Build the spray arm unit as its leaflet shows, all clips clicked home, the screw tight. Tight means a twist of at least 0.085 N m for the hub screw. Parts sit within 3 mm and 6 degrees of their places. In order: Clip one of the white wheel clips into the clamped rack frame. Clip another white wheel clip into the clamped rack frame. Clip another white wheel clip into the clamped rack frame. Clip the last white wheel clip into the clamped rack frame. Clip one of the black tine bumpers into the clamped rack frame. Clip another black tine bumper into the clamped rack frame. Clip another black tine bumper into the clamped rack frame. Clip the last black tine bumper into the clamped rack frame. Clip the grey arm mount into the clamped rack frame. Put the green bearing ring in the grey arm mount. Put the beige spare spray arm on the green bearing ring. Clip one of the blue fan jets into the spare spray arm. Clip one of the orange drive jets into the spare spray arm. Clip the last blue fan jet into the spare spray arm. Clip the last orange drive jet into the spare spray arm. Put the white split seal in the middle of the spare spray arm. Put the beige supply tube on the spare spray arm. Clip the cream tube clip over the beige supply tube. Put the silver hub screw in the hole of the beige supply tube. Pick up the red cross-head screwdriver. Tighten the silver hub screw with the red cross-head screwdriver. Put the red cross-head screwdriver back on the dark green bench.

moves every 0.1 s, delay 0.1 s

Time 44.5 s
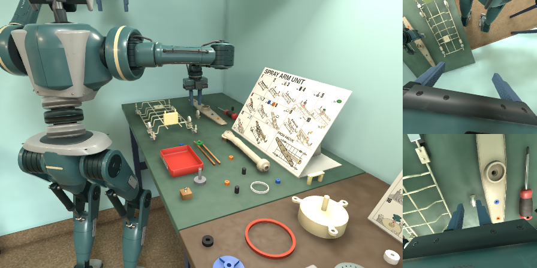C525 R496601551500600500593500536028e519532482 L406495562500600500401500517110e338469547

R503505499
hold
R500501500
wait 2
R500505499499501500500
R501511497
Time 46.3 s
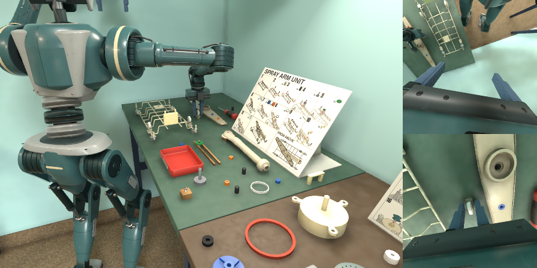C525 R497613550499600499594501534015e519534483 L406495562500600500401500517110e338469547

hold
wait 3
R500496500
R500492500
R500485500
R499480500
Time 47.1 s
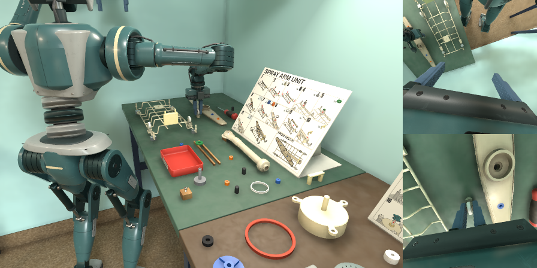C525 R497611550499600499594501534014e519533482 L406495562500600500401500517110e338469547

R497478500
R491478501
R479480502e501495506
R467483503e500496514
R457487503500499500500e500496521
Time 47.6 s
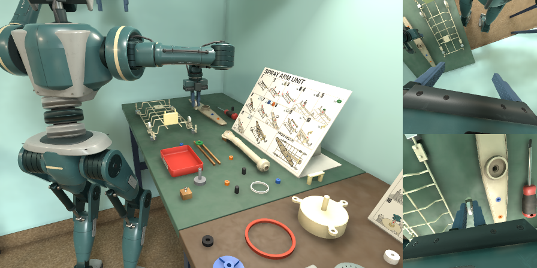C525 R491599550499600500594501535014e519531484 L406495562500600500401500517110e338469547

R451490503
R449490504500499500500
R447490504500499500500
R448492504
R447494503500499501500
